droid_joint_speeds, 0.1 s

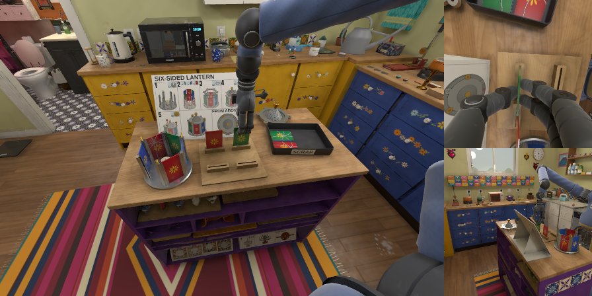R joints 128 36 -126 115 -67 22 -15, 697 -209 120, 1 0 -100, -100 3 -1, 0, tips 0 -11 177, 15 12 179, -15 13 178. Torso joints 573. Camera 137 -20 554, 72 -13 -68, -18 -98 0

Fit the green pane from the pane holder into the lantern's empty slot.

[0.00, 0.00, 0.00, 0.00, 0.00, 0.00, 0.00, 1.00, 0.000, 0.094, -0.062, 0.000, -0.077, -0.042, 0.000, -0.075, -0.037, 0.000]
